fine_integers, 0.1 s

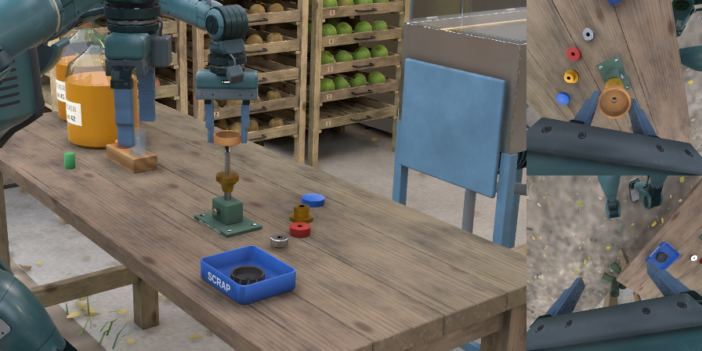R 353 -184 327, 1 0 -100, 0 100 0, 110. L 408 303 176, 0 0 -100, -100 -6 0, 51. Base. Camera 606 -1254 622, -8 95 -32, 100 9 1
35330,-18393,32738,17,31365,60,11000,40776,30322,17631,-22912,21484,-90,5071,0,0,0

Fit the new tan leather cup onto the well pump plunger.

35323,-18394,32736,20,31366,61,11000,40775,30342,17530,-22913,21479,-101,4624,-17,-10,1
